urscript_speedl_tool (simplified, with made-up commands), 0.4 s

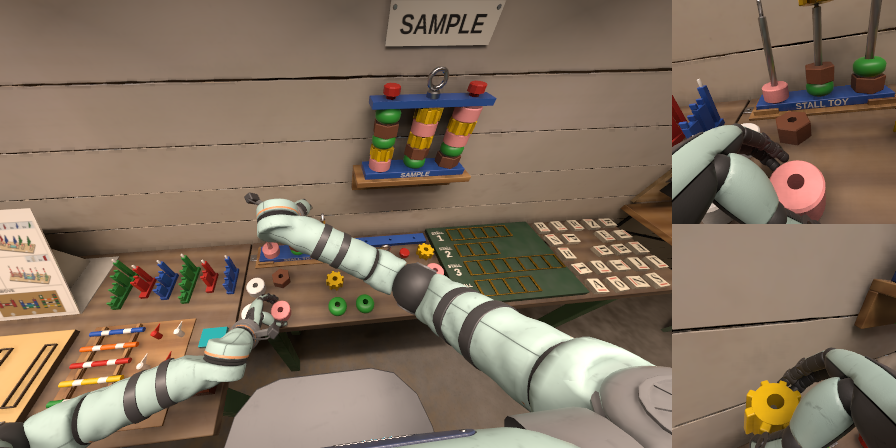R -119 443 434, -41 82 40, 69 0 72, 47, tips 13 10 105, 18 71 106, 4 68 106. L -153 608 235, 50 82 29, 51 0 -86, 61, tips 13 -2 105, 18 -76 105, 3 -76 106. Base. Head -6 46. Camera 634, 0 74 67, 100 0 0

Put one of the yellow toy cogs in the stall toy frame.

right: speedl(in_tool([-0.087, 0.001, 0.125, 0.00, 0.00, 0.00]), a=5)
right: rq_move(154)
right: set_thumb([0.000, 0.000, 0.000])
right: set_index([0.000, 0.000, 0.000])
right: set_middle([0.000, 0.000, 0.000])
left: speedl(in_tool([-0.001, 0.000, 0.014, 0.00, 0.00, 0.00]), a=5)
left: rq_move(61)
left: set_thumb([0.000, 0.000, 0.000])
left: set_index([0.000, 0.000, 0.000])
left: set_middle([0.000, 0.000, 0.000])
set_base([0.000, 0.000, 0.000])
set_head([0.00, 0.00])
